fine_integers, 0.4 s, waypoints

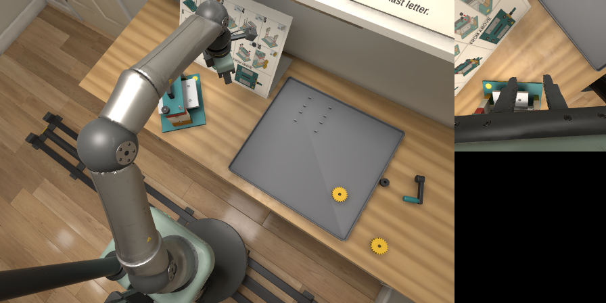R 601 139 226, 0 0 -100, -65 -76 0, 38. Base. Camera 267 -207 958, 17 27 -95, 54 -83 -14
60120,13883,22628,-29434,10918,-26,3780,0,0,0

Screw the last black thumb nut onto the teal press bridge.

60352,2522,22788,-31240,3913,24,3780,-2,7,0
